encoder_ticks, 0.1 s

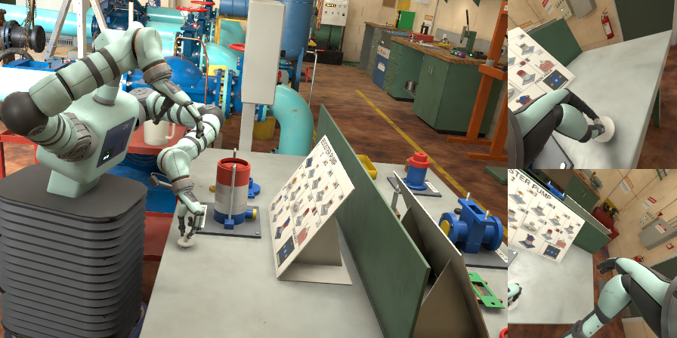R joints 153 98 -92 109 138 -120 95, 469 -332 356, -1 0 -100, 97 -26 -1, 81, tips 13 -23 96, 18 100 97, 3 101 98. L joints 115 9 -85 85 77 -75 124, 474 -239 38, -7 -27 -96, -97 26 0, 1, tips 13 -29 104, 13 -48 105, 5 -36 58. Torso joints 126. Base. Camera 850 -1354 690, -17 92 -36, 97 22 10
3794,3166,999,3289,3612,678,3133,81,13,-23,96,18,100,97,3,101,98,3351,2155,1080,3015,2919,1193,3456,1,13,-29,104,13,-48,105,5,-36,58,126,0,0,2048

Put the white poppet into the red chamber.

3794,3166,999,3289,3612,678,3133,81,13,-23,96,18,100,97,3,101,98,3351,2156,1080,3016,2919,1193,3456,0,15,-42,100,15,-35,100,5,-36,55,126,0,0,2048
